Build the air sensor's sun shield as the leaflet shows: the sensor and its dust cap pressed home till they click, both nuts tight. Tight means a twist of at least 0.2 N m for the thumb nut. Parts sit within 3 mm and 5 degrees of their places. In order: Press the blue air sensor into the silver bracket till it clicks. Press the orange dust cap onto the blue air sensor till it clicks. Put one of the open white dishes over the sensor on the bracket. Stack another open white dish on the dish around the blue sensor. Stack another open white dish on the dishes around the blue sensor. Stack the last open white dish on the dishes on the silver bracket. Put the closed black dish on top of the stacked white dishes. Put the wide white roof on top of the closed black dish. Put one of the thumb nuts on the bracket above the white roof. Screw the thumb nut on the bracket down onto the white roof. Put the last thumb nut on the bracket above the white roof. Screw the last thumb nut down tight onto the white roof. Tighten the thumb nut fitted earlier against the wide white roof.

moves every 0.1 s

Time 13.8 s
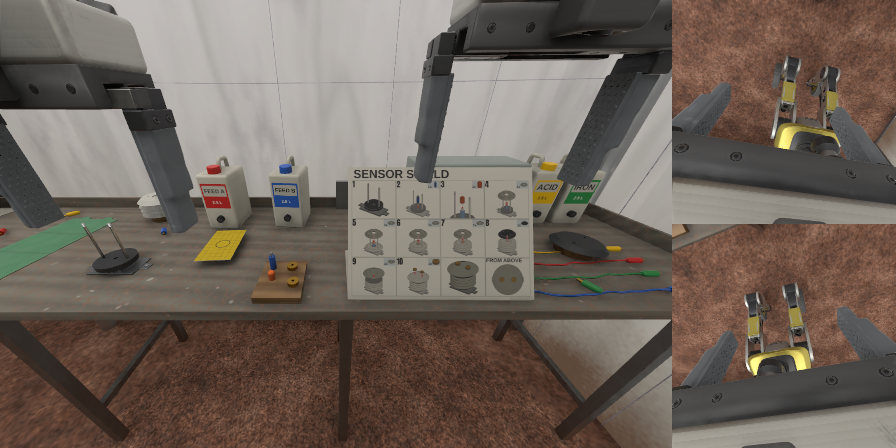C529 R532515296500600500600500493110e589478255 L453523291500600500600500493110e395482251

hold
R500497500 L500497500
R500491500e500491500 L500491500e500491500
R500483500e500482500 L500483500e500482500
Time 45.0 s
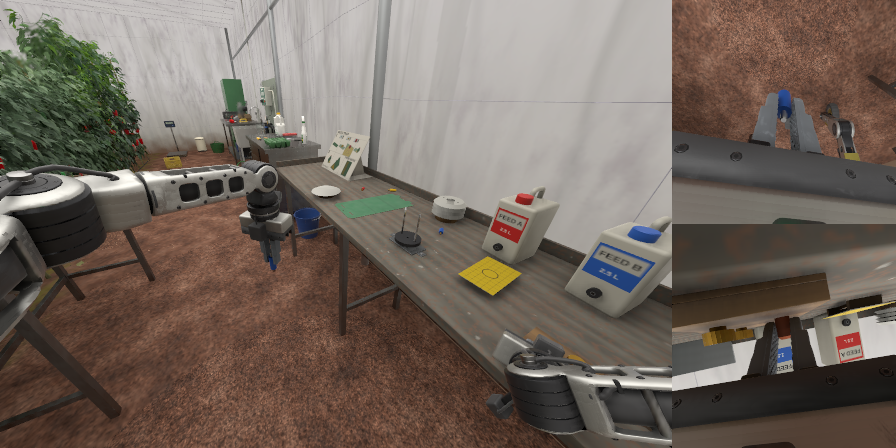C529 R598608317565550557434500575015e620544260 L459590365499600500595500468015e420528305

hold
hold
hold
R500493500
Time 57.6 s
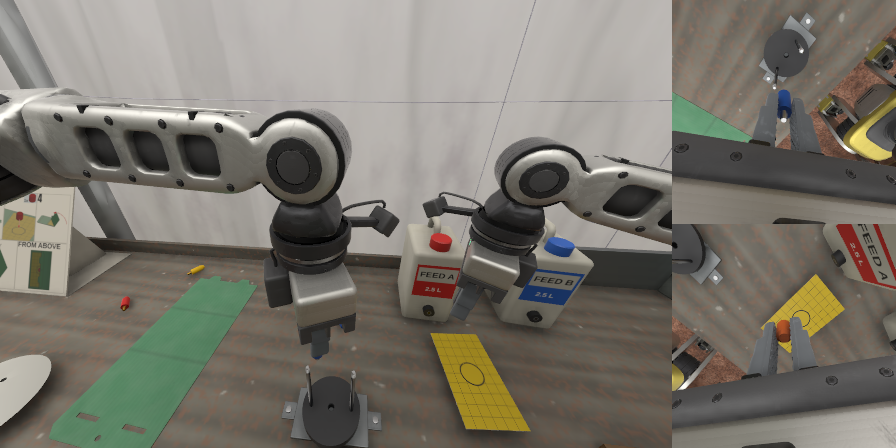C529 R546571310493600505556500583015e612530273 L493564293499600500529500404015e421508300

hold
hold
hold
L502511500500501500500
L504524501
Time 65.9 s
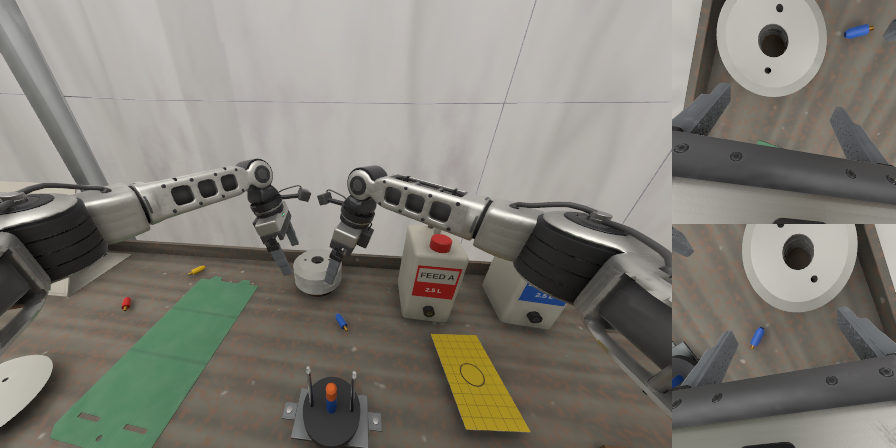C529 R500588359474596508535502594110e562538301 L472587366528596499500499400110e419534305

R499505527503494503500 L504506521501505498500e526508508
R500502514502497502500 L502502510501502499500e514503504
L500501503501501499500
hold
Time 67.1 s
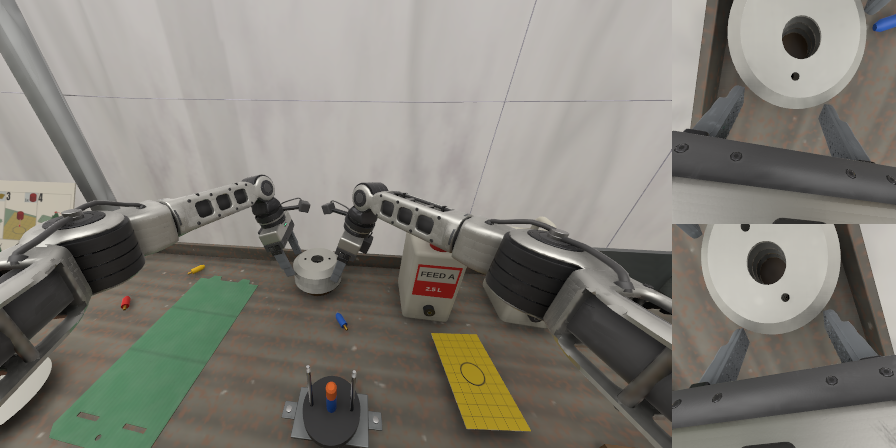C529 R501598366471595509530500595083e557544301 L472597371531595498494500400083e425540307

R493503501 L508502500
R494500501 L506500499
R495500500500500500492 L504500499500500500490
L504500499500500500492
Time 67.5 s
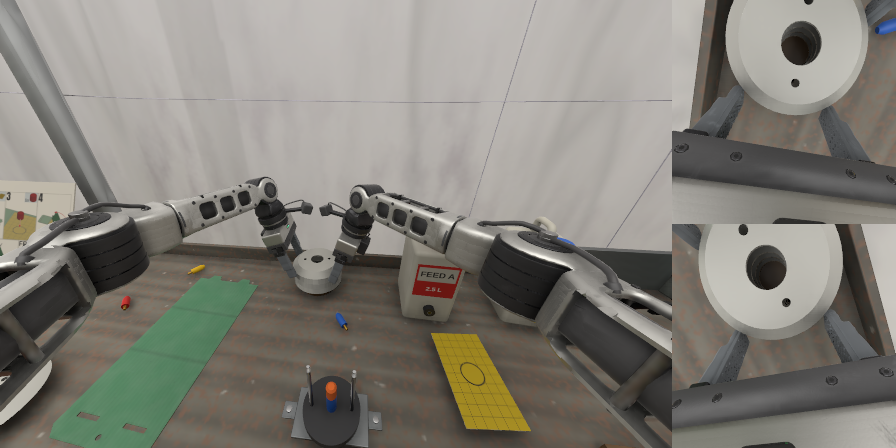C529 R500599366472595509530500595083e555544301 L473598372530595499495500400080e426541307

R495499500
hold
hold
hold
hold
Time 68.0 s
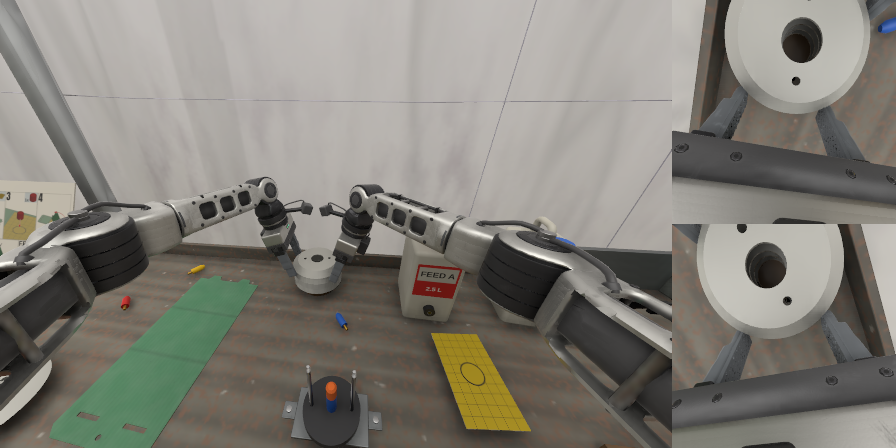C529 R500599366472596509530500595077e554544301 L472598372529596499495501400076e426540307

R495485499 L506486498
R495472497 L506473495
R496467484500500502500 L508467483
R498470470500501502500 L510470469500502498500e472482492
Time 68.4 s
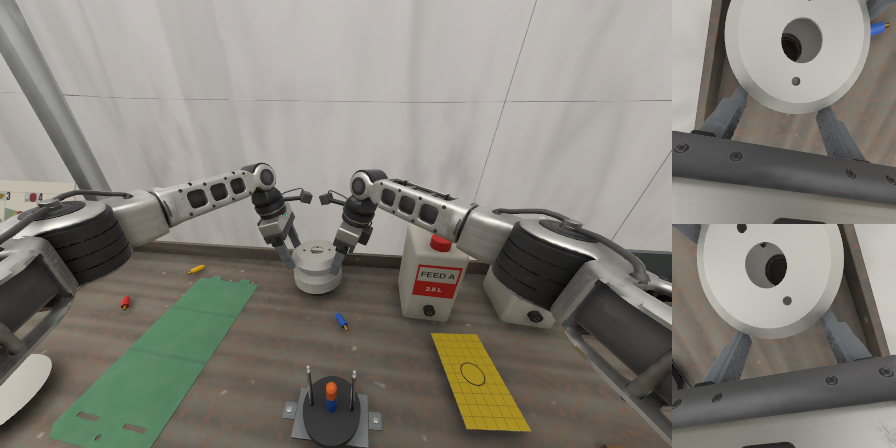C529 R501589362472596509531500595077e559540301 L473588367529596499495501400076e422536306

R500475458 L513476458500503498500e467484488
R501481450500501501500 L513482451499503499500e469487486
R501485447500502501500e538492490 L514486448499504499500
R501486447e534492489 L514486447499504498500
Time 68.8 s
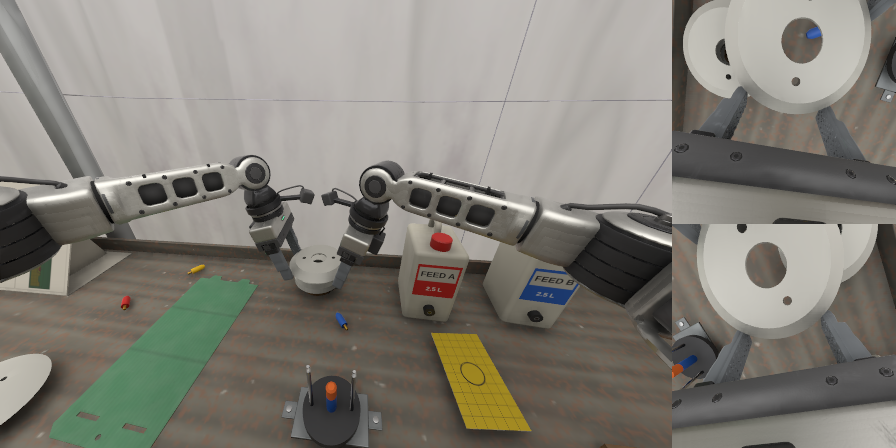C529 R503581342473596511534499594077e576537297 L476581348529596499492501400076e409530300

R501485447500501502500e527492490 L514486447
R501487447500501502500e523493490 L513487447499503498500
R501486448500501502500 L514487447498504498500
R501486448499501502500 L514486447498504498500
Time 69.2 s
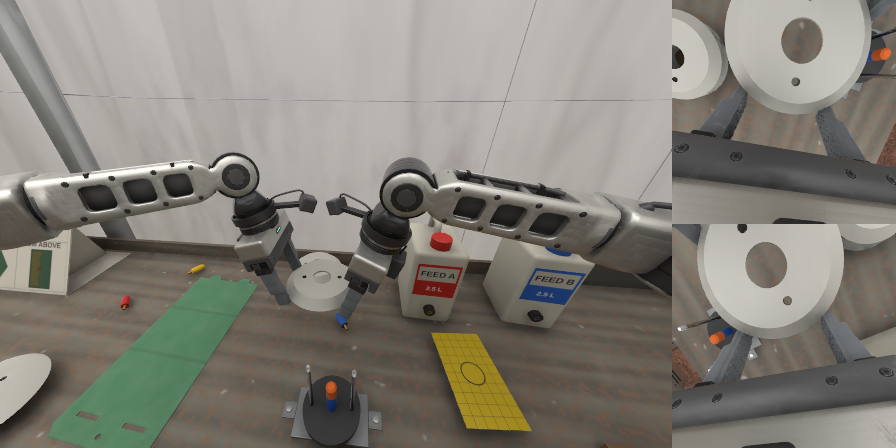C529 R506576320473596512537499593077e588533292 L479576327529596498489501401076e400527294

R501486448500501502500 L514486447499504498500
R500486448500501502500 L514486447499504498500
R500487449500501502500 L513487448e496491495
R500487453500501502500 L513488451499503498500e497489496
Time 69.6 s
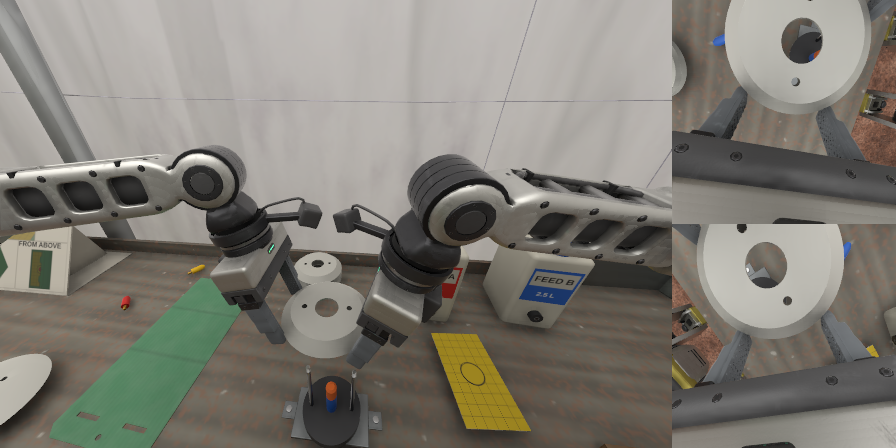C529 R509571298474596512540499591077e594530289 L481571306529596497486501401076e396524291

R499490462 L512491460499503498500
R498493473 L510493471
R496495486 L508496484
R495498496500499502500 L507498492
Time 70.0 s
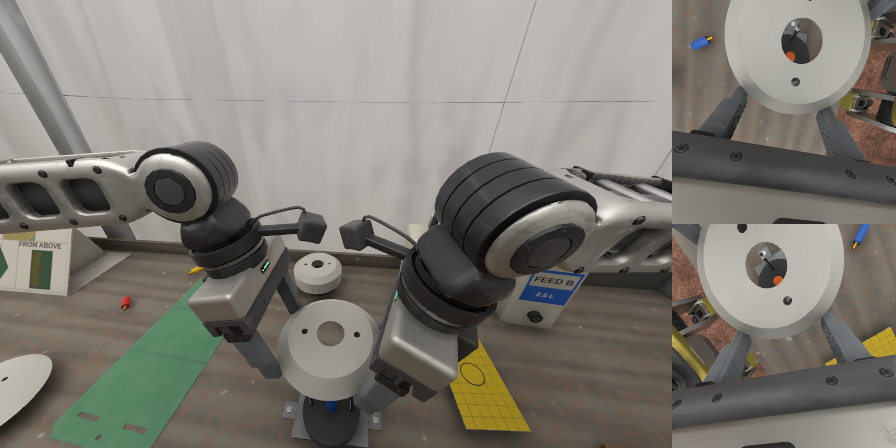C529 R510568288474596512542499591077e595527287 L483568297528596497485501401076e396522290

R494499500
hold
R494500501 L506501498499502498500
R494508501501500502500 L506509498
R493517500 L506519498499503498500
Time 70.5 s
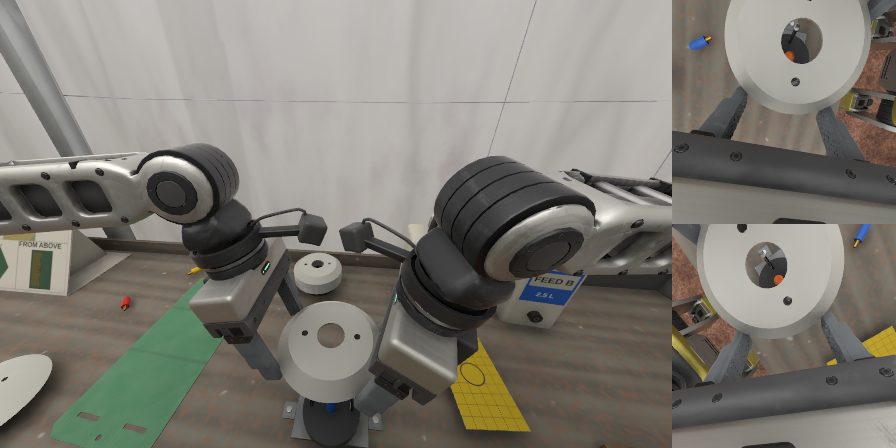C529 R510570288474596512542500591077e595527288 L483570297528596496484501401076e396522290

R493523500501500503500 L506524498499503498500
R493523500501501503500 L506524498499503498500
R494520500 L506520497499503497500
R494515500 L506515497
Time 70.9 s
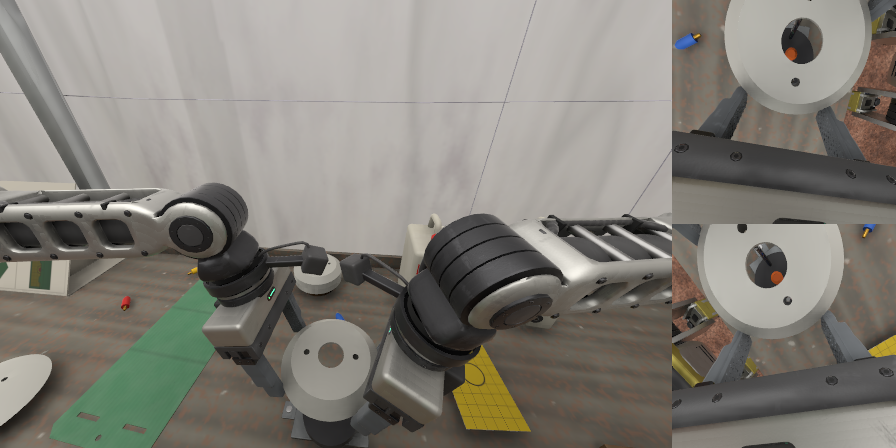C529 R510580287474596513545500589077e595533288 L483579297528596495481500402076e395527291

R494510501e498504501 L506511497
R494508501 L506508498e502501502
R494506502 L506507498
R494505502 L506506498
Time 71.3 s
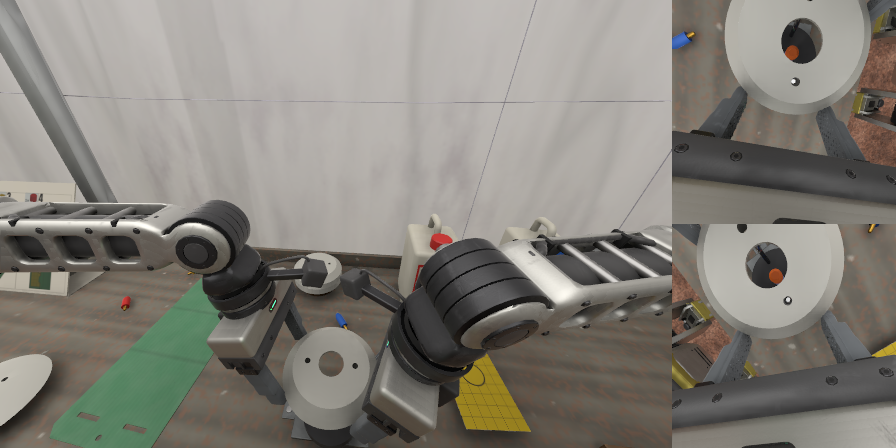C529 R510584287474596513545500589077e596535288 L483584297529596495481500402076e395529291

R494503501 L506504497
hold
hold
R494499502
R494500502 L506501498
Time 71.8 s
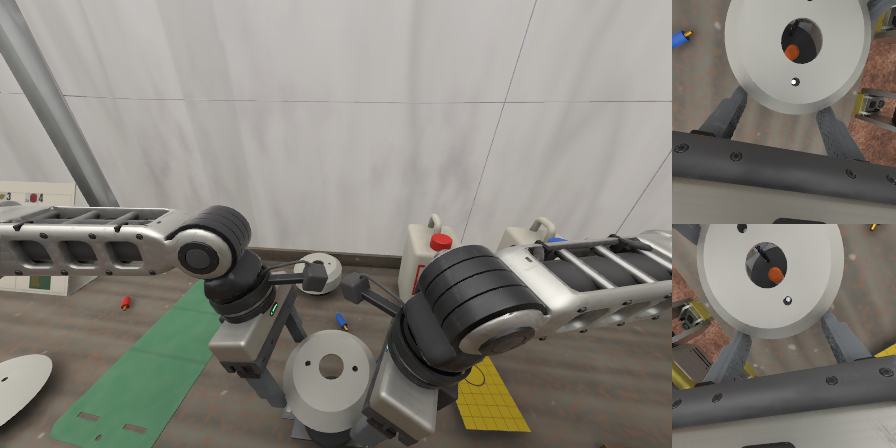C529 R510585287474596513545500589077e596535288 L483585296529596495481500402076e395529291

R494509502 L506510498
R494520502 L506521498
R494527501 L506528498
R494530501 L505530498
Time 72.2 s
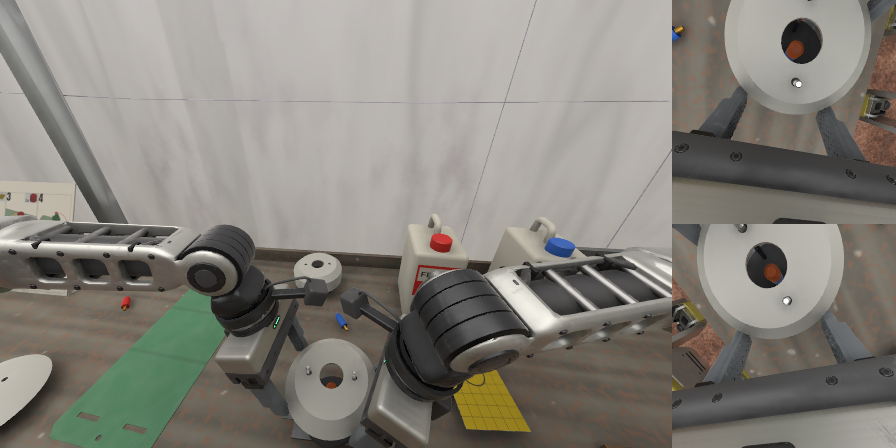C529 R510592287474596513545500589077e596540288 L483592297529596494481500402076e396533292

R494531501 L505531498
R495530501 L506531498
R495526501 L506526498
R495520501 L505521497e505508503
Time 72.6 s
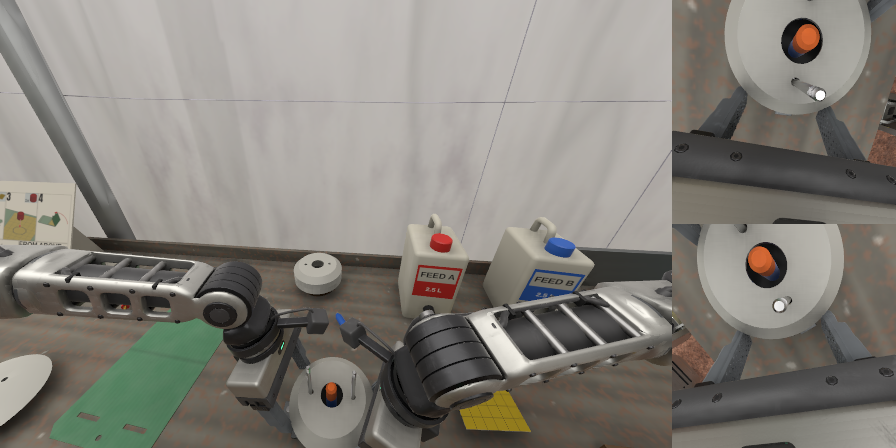C529 R510605287474596513545500589077e596548287 L483605297529596494481500402076e396540292

R494514501 L505515497
R495510501 L505510498
R495505501 L505505498
hold
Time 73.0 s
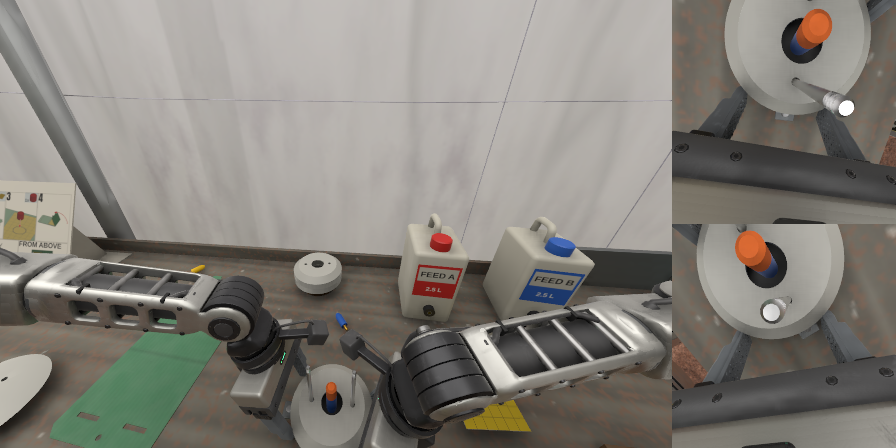C529 R510610287474596513545500589077e596551286 L483609297529596495481500402077e397541293

hold
R495500501500498501533 L505501498500501499533
hold
R498500501500499501500
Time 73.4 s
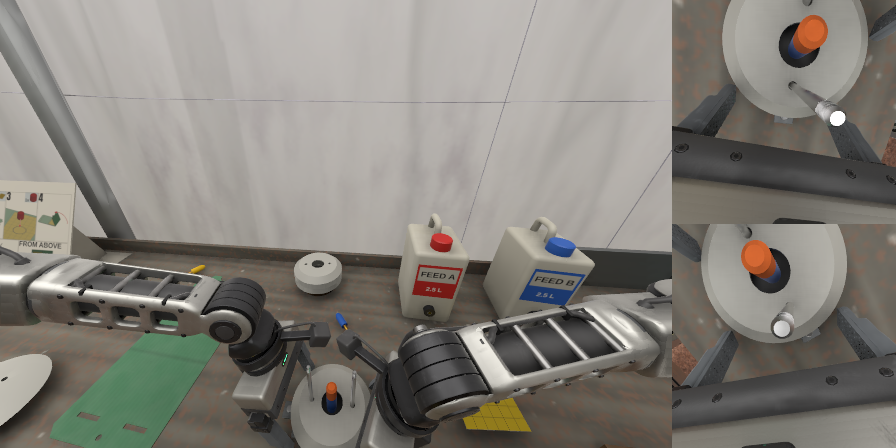C529 R508610288473595513544500590110e595551287 L484610296530595495480501402110e398541293

hold
R500494500 L500493500
R500481500e500487502 L500481500
R500466500e500476504 L500467500
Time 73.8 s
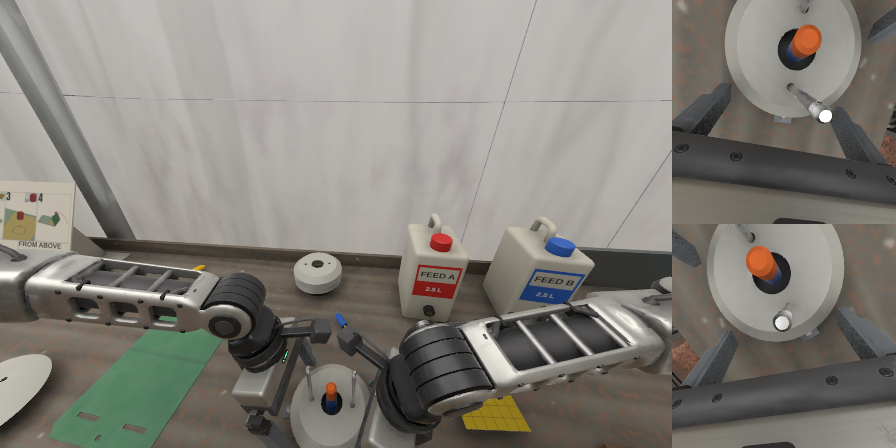C529 R508606288472595513543500590110e595549287 L484606296530595494480500402110e397540293

R500455500 L500455500
R500449500 L500449500
R500447501 L500447501
R498454510 L499453509
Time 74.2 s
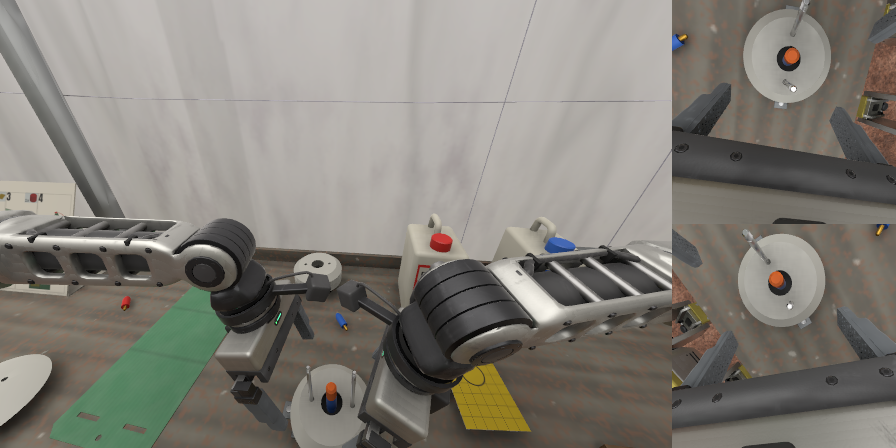C529 R508585288472595513543500590110e595536288 L484585296530595495480501402110e396530292

R496468527500499500500 L496467526499499500500e500485498
R495484542500498500500 L494484540499498500500
R494498550500497500500 L492499548500497500500
R494507552500497500500 L492507550500497500500
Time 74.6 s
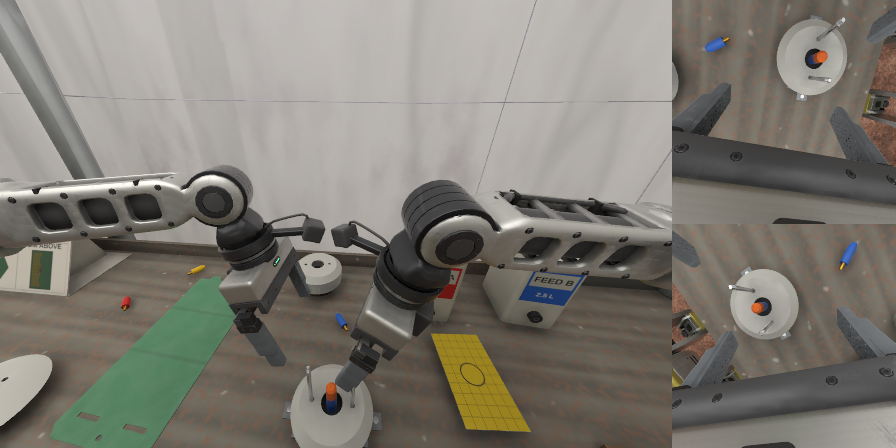C529 R506577303472595512541500591110e593533290 L482577311530595495483500402110e397527292

R494510553500497500500 L491509551500497500500
R495510554500497500500e484505509 L492509551501497500500e510504508
R495510554501497500500e481503510 L492509551501497500500e514502510
R494509554501497500500 L492509551501497500500
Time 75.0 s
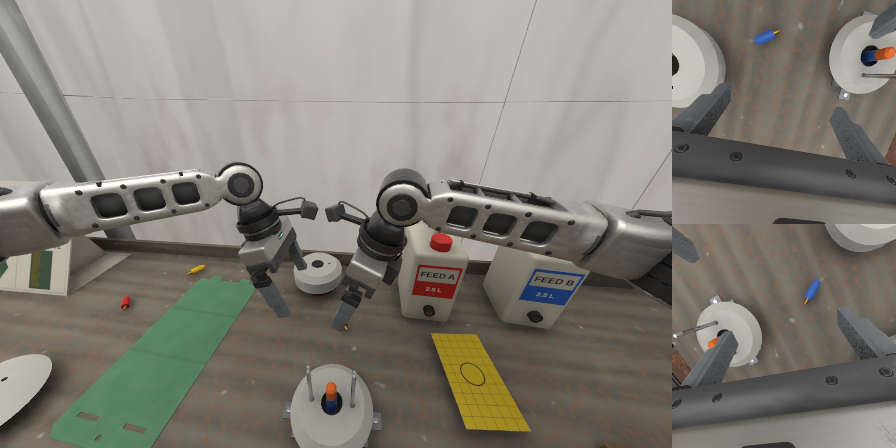C529 R504580326471595510537501593110e586535293 L479580333531595496487500401110e402529296

R494509553501497500500 L491509551501497500500
R494510553501498500500 L491509551501497500500
R494510554501498500500 L492509551500497500500
R494510552501497500500 L493509549500497500500
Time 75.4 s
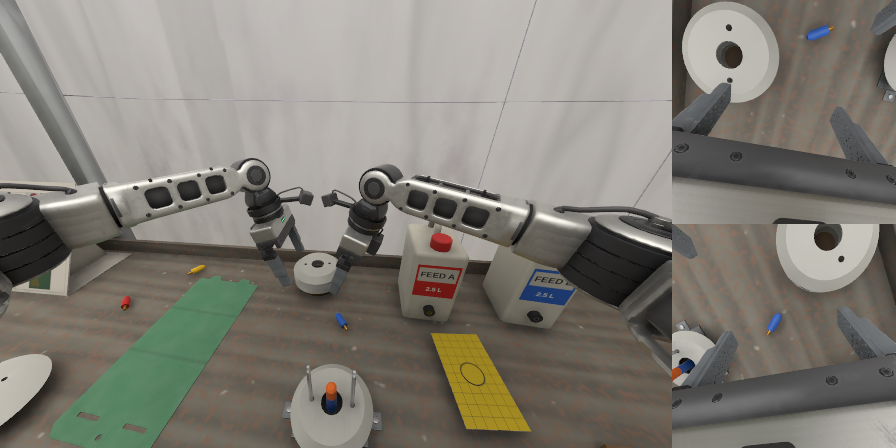C529 R502584349471595509533501594110e573538298 L475584355531595497491499400110e411533302

R495511547 L493510545501497501500e533504513
R496513540501498499500 L494512538501497501500e533504511
R497517525 L496516524
R498519512 L498518511501499500500
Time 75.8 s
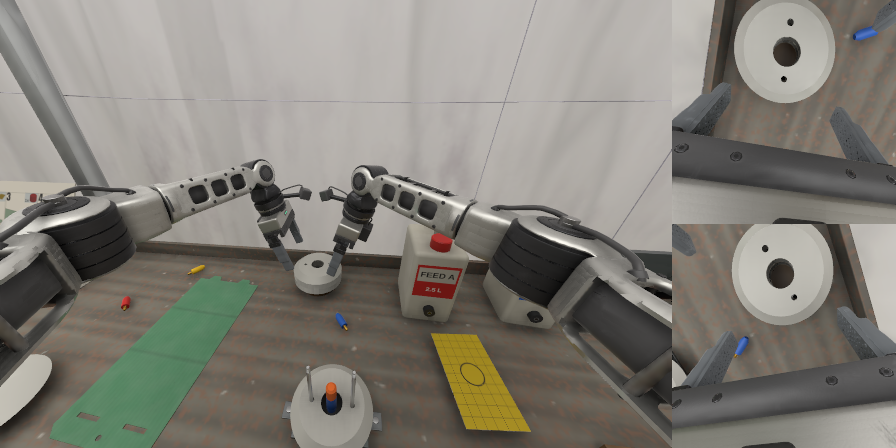C529 R500589365471595508529501596110e556540301 L473589370531595497494499400110e425536306

R500513504501500500500 L500511504
hold
hold
L500500500
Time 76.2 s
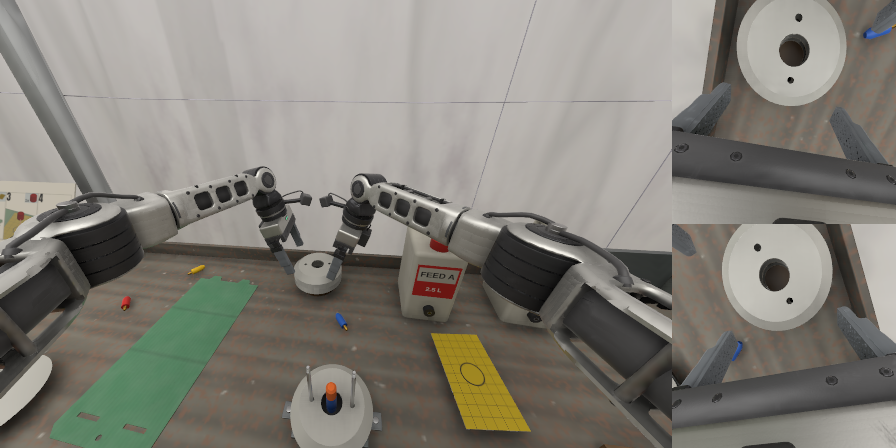C529 R500593366471595509529500596110e555542301 L473592371531595498495500400110e425538307

R501502500500500500473 L499502500500500500473
R503508500 L498508500
R505514499 L497515501
R504517499 L497518501
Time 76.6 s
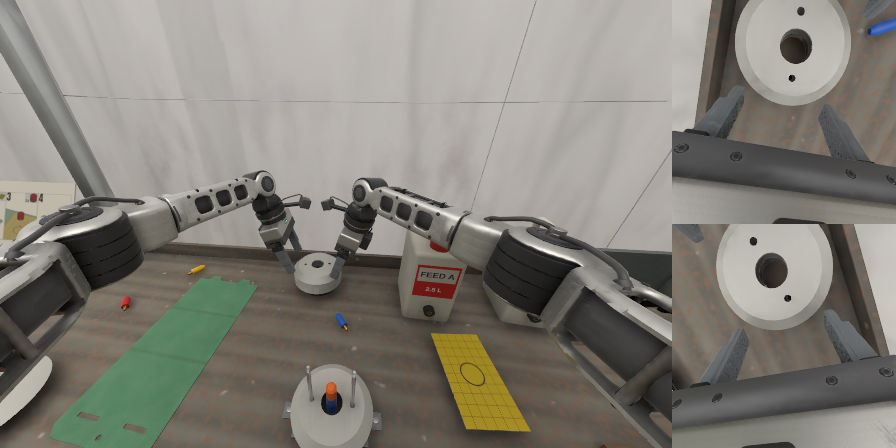C529 R501596366471595509529500596083e557543301 L472596371531595498495500400083e425539307

R502517499 L499517500
R500515500 L500514500
R498512500 L502512500
R494507501 L506507499
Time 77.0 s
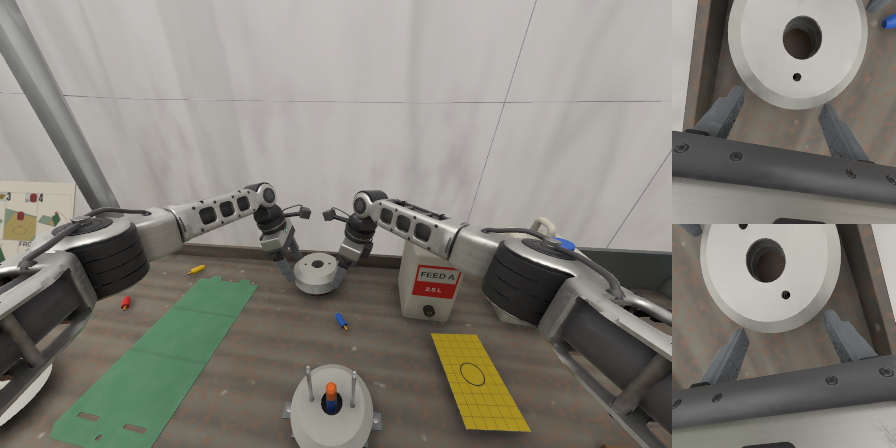C529 R501602366471595509529500596083e556547300 L472602371531595498495500400083e426543307

R492502502 L508502499
hold
R496499500501500500492 L504500499500500500491
R496499500
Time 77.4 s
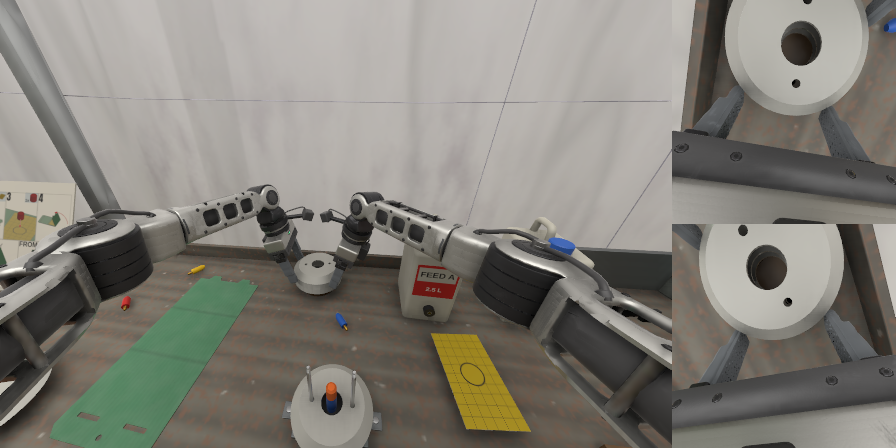C529 R500603366472596509530500596080e554547300 L473603371530595499495500400079e426543307

hold
hold
hold
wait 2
R494485500e500490501 L506486498
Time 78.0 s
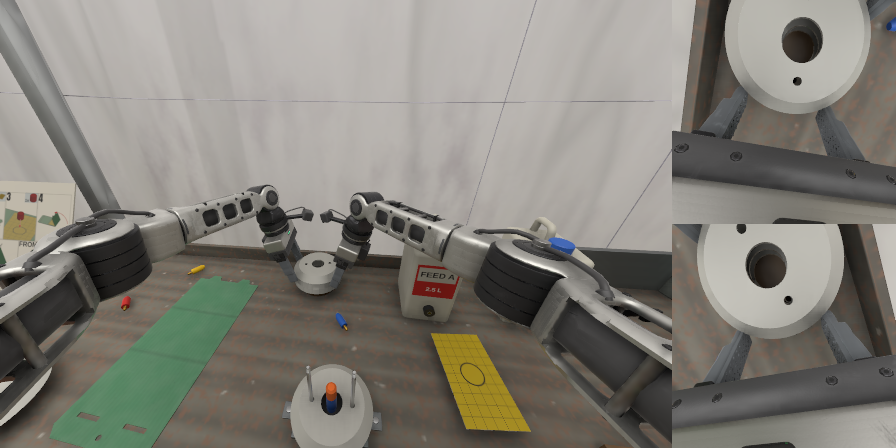C529 R501603366472596509530500595077e554547300 L473603371529596499496501400076e426543307

R495472497500500502500e506484502 L506473496
R496466485500501502500 L508467484500502498500e482480497
R498469470500502501500 L510469470
R500473459500502501500 L512474459499503499500
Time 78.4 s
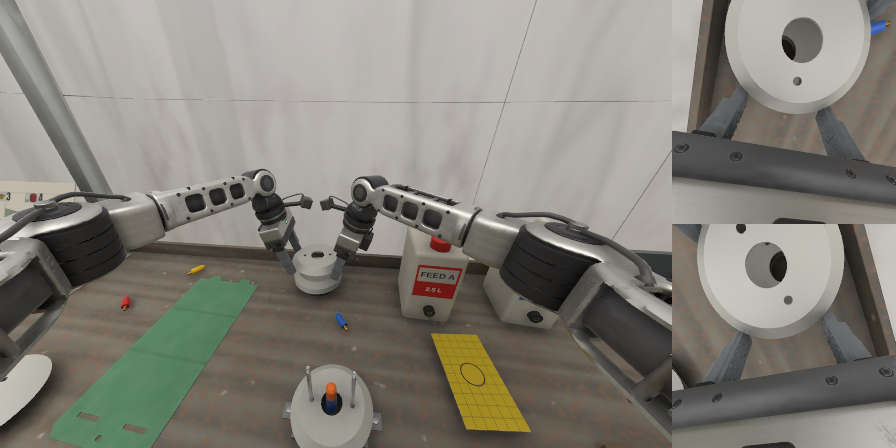C529 R501591360472596510531500595077e563541300 L473591366530596499495501400075e419536305

R501479452500502502500 L513480452499504499500
R501482448500503502500 L513483449499504498500
R500483447500503502500e533490490 L513484448499504498500e476490487
R500483447500502502500 L513484447499504499500e479490487
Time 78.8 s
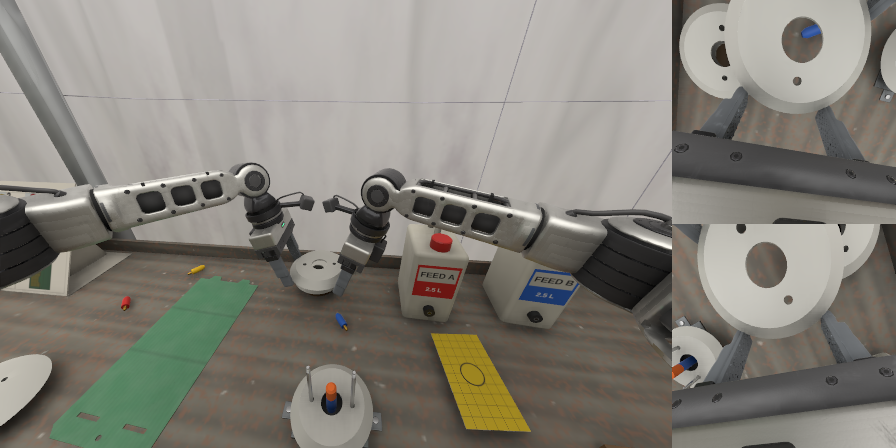C529 R504584339473596511536499593076e580537296 L476584346529596498491501400075e406532299

R501483448500502502500 L514484447499504499500e484491489
R501483448500502502500 L514484448499504498500e485492489
R501483448500502502500 L514484448499504498500e487493490
R500483448500502502500 L514483447499505498500e491492492
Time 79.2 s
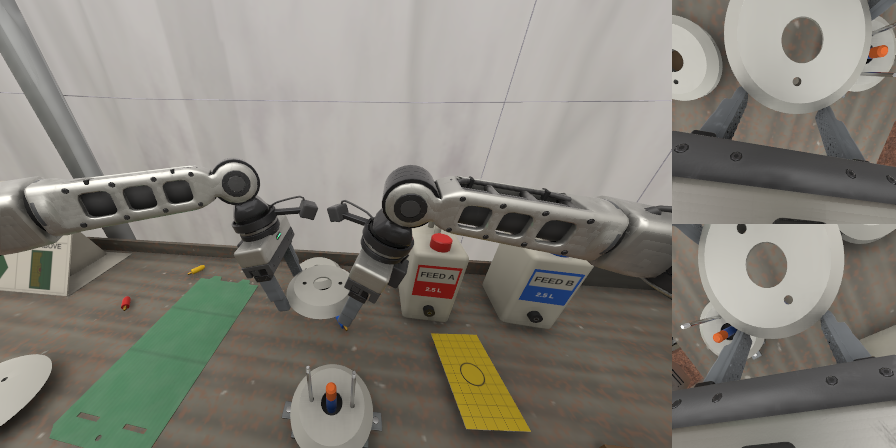C529 R506577317473596512539499592076e590533291 L479577325529596497487501401075e399528294

R500483448500502502500 L514484447499505498500e493491493
R500484449500502502500 L514484448499504498500e495489494
R500485452500502502500 L513485451498504498500
R499487461 L512488459
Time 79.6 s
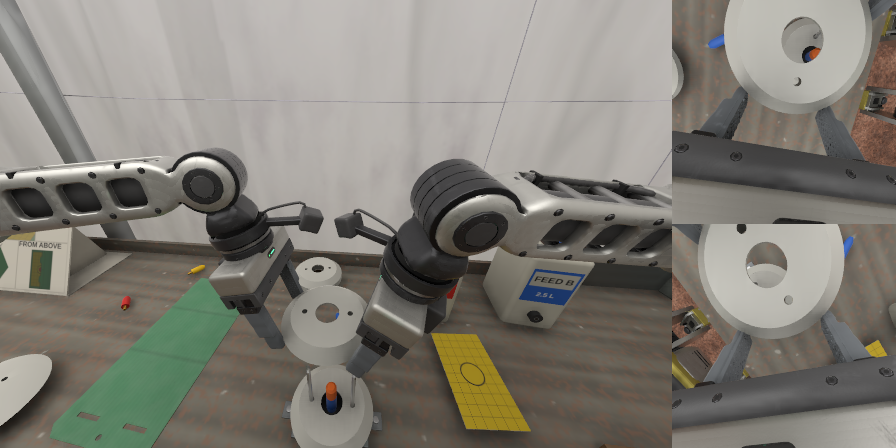C529 R509571296474596514544499590076e595527288 L482571305528596496482501402075e396523291

R498491473500500502500 L510492469499503498500
R496495485 L509495482
R495497495 L507497491
hold
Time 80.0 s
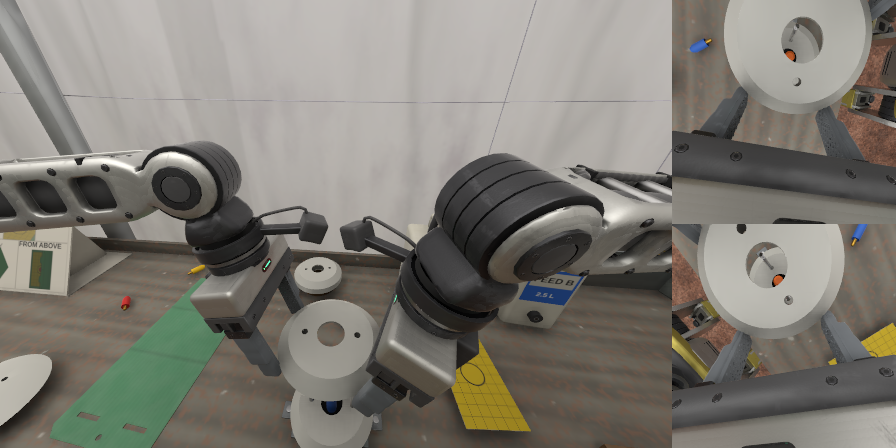C529 R510568288475596513545499589076e595525287 L483568297528596495481501402075e396522290

L506500497
hold
R494507501501500502500 L506508497499502497500
R493517500 L506518497499503497500
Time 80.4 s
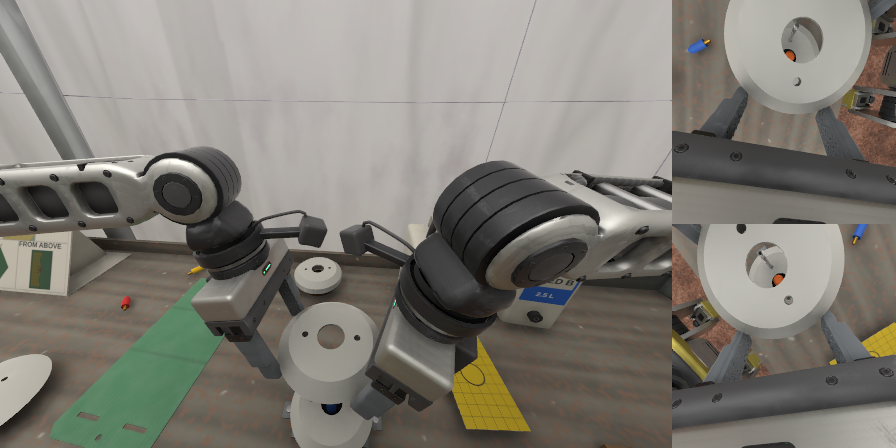C529 R510571287475596514546499589076e595526288 L483571297529596495480500402075e396522290

R493523500500500503500 L506524497499503498500
R493523500501500503500 L506524497499503498500
R494520501501500502500 L506521497500503498500
R494515501 L506516497e503505503
